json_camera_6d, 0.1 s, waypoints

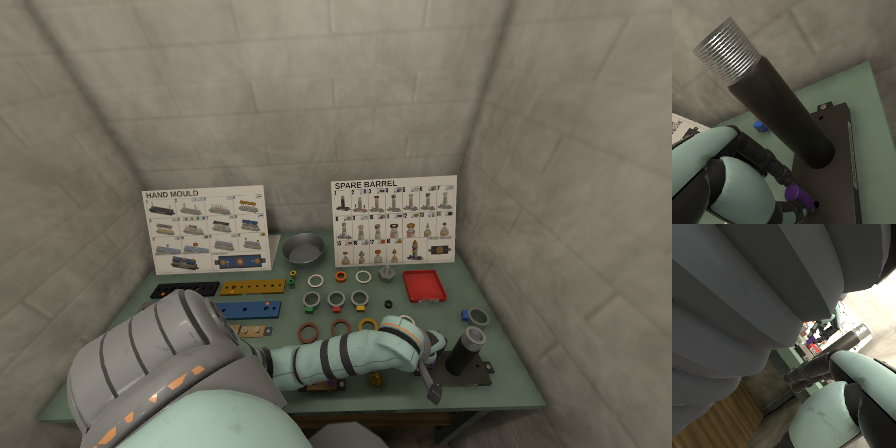R 245 555 292, 2 50 87, -21 -85 49, 81, tips 13 -10 103, 18 89 104, 3 90 105. L 219 312 528, 16 82 55, -79 44 -43, 3, tips 11 -28 104, 16 -48 106, 6 -38 52. Base. Head 45 36. Camera 639, -5 -78 -63
{"right": {"position": [0.245, 0.555, 0.292], "rotation": [-0.977, 0.196, -0.086, -0.213, -0.845, 0.490], "gripper": 0.081, "thumb": [0.013, -0.010, 0.103], "index": [0.018, 0.089, 0.104], "middle": [0.003, 0.090, 0.105]}, "left": {"position": [0.219, 0.312, 0.528], "rotation": [0.593, 0.366, -0.717, -0.789, 0.440, -0.428], "gripper": 0.003, "thumb": [0.011, -0.028, 0.104], "index": [0.016, -0.048, 0.106], "middle": [0.006, -0.038, 0.052]}, "base": [0.000, 0.000, 0.000], "head": [0.784, 0.628]}

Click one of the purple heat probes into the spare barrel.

{"right": {"position": [0.244, 0.555, 0.292], "rotation": [-0.977, 0.191, -0.096, -0.213, -0.846, 0.488], "gripper": 0.081, "thumb": [0.013, -0.010, 0.103], "index": [0.018, 0.089, 0.104], "middle": [0.003, 0.090, 0.105]}, "left": {"position": [0.219, 0.312, 0.528], "rotation": [0.593, 0.368, -0.716, -0.789, 0.445, -0.424], "gripper": 0.000, "thumb": [0.014, -0.041, 0.100], "index": [0.015, -0.035, 0.100], "middle": [0.006, -0.038, 0.053]}, "base": [0.000, 0.000, -0.001], "head": [0.766, 0.628]}
